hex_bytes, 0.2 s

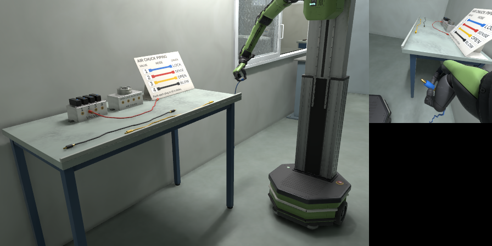R 402 447 2196, 21 94 -26, -88 7 -46, 3, tips 18 34 106, 19 59 107, 6 45 63, -11 43 55. Base. Camera 1343, -1 32 95, 100 4 0

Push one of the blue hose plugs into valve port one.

800800800800800800FFF8008008008008008008008008008008008008008007FC
